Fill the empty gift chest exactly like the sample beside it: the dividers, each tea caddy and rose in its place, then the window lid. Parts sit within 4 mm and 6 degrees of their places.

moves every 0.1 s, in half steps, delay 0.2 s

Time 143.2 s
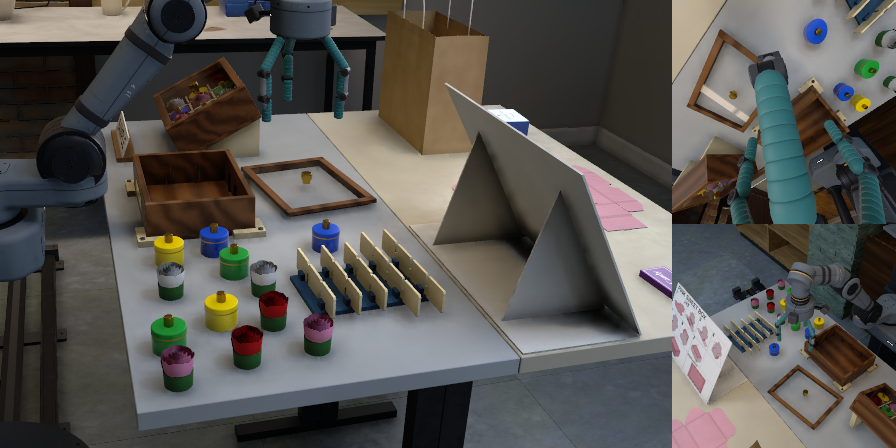C525 R488608591500600499529499404128e439565578

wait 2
Re494492498
Re491484496
R500500500e489478495
Re486474496
Re484470496
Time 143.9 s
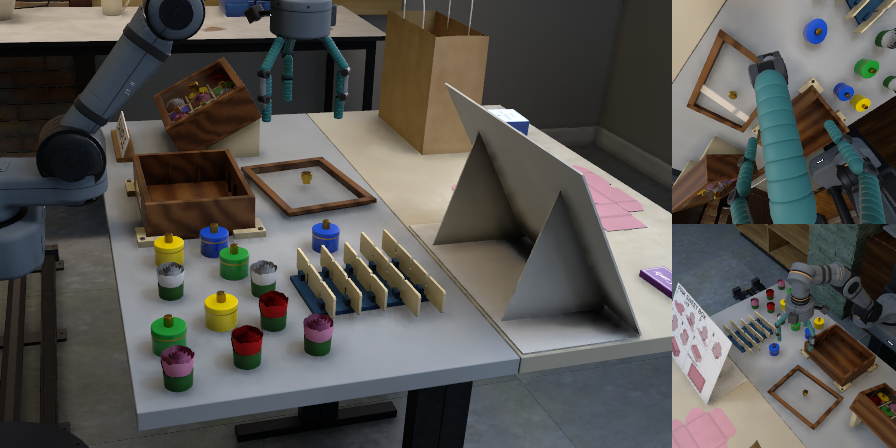C525 R488608590500600499529499404128e438562577

Re484466496
R502500501e484462496
Re484458496
Re485458494
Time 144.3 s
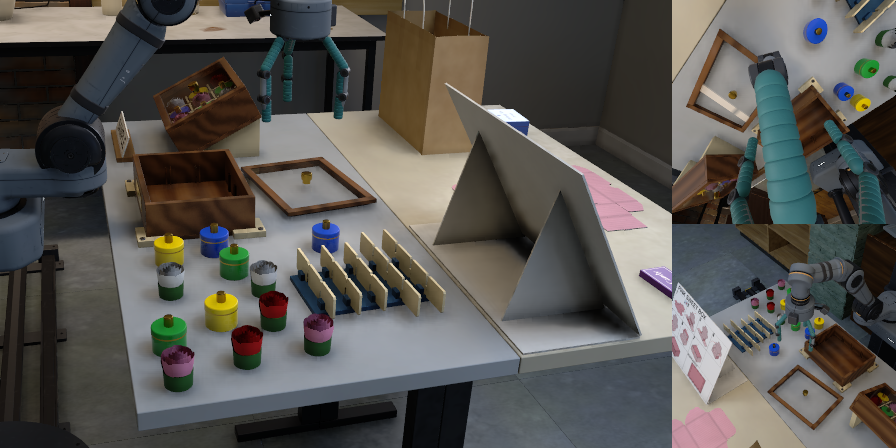C525 R488608590500600499529499404128e435554577

Re487456495
R500500500e488454497
Re490454498
Re492454499
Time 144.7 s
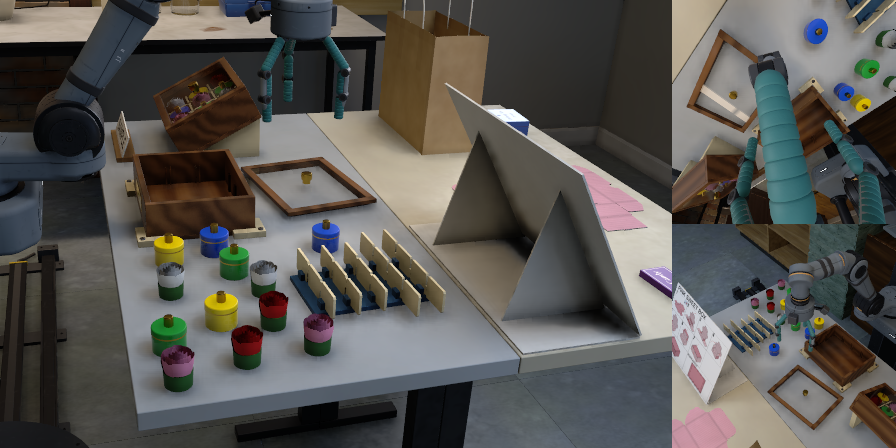C525 R488608590499600499529499404128e433545576

Re494454498
Re496456498
R500500500501502498500e498458499
Re498460499
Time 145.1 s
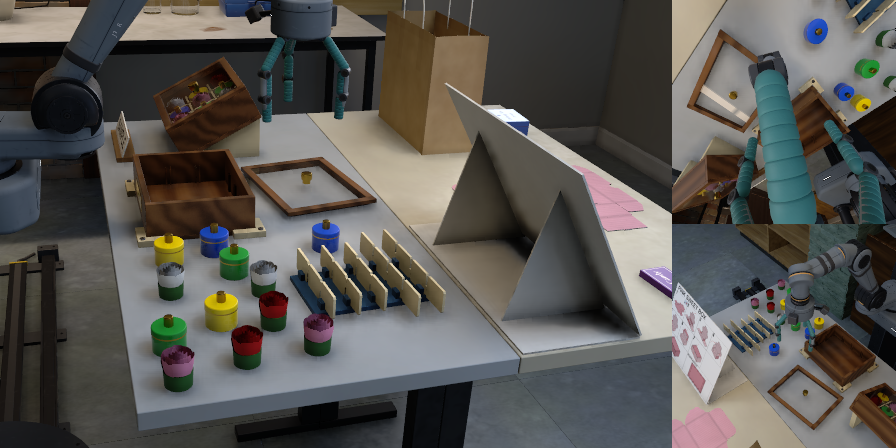C525 R488608590499600499529499404128e432535576

Re502462501
Re504464502
Re506464502
Re506464502
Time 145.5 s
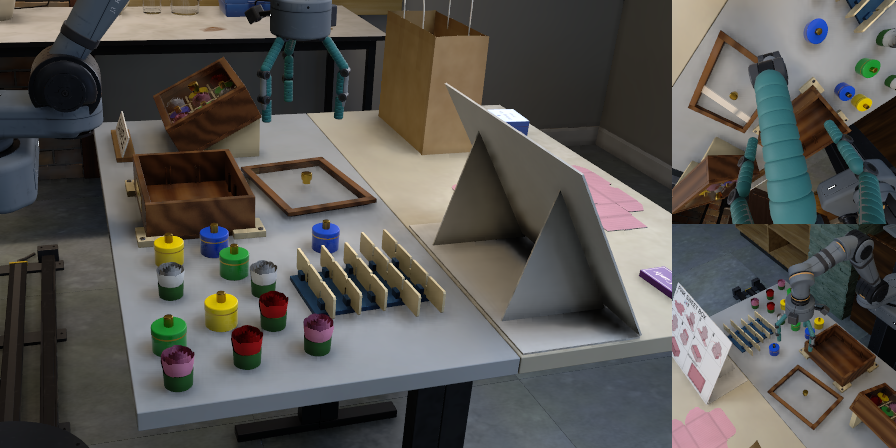C525 R488608590500600499528499404128e432527576

Re507464503
Re508464501
Re510466502
Re509468504
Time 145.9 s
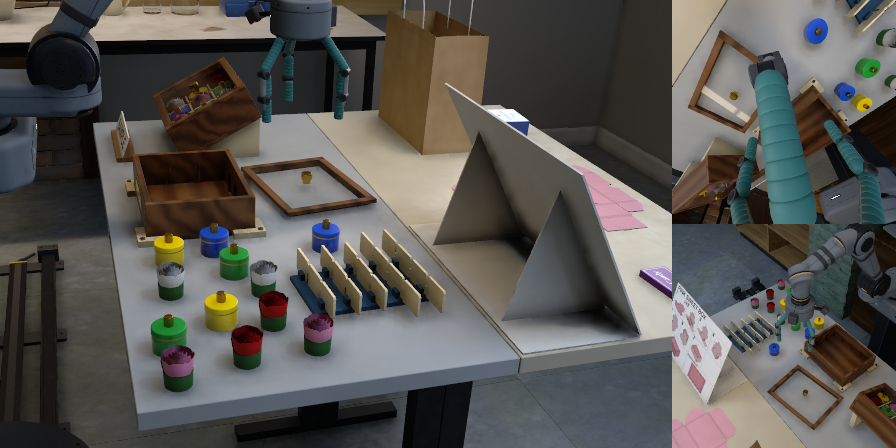C525 R488608591500600499529499404128e433519576

R500498500e509470504
Re508476501
Re508482501
Re506486502
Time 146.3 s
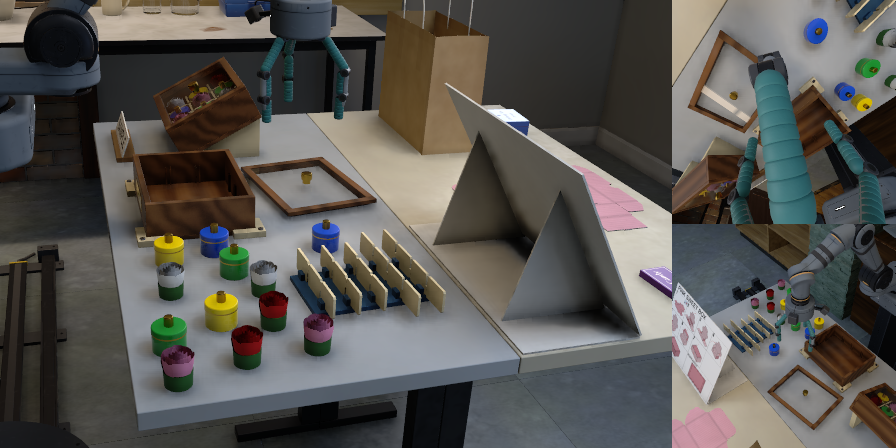C525 R488608591500600499529499404128e435512577

hold
R500498500e504492502
hold
hold
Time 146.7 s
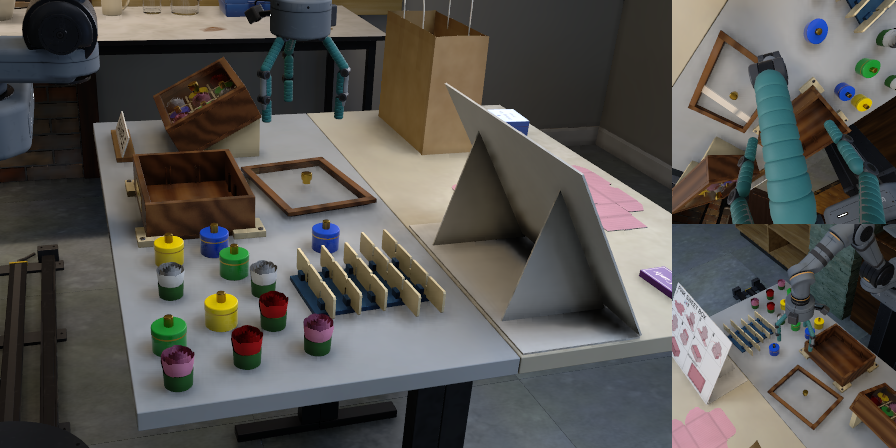C525 R488608590500600499529499404128e436510577

hold
hold
hold
B500493500
B500479500
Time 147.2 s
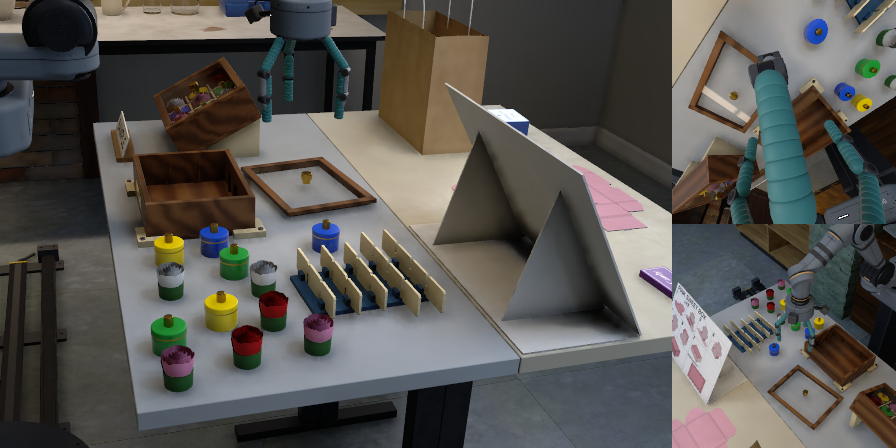C525 R488608590500600499529499404128e436510577

B500464500
B500452500
B501445499
B501444499
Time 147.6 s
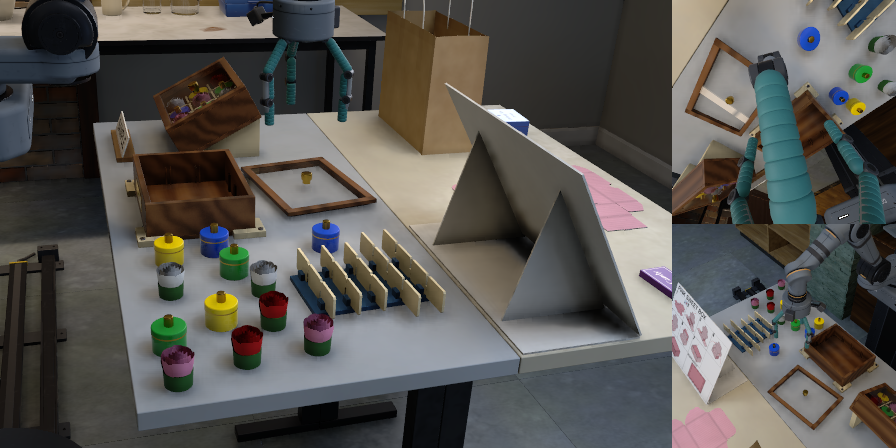C525 R491608580500600499529499404128e440510564

B500447500
B500455500
B500467500
B500481500
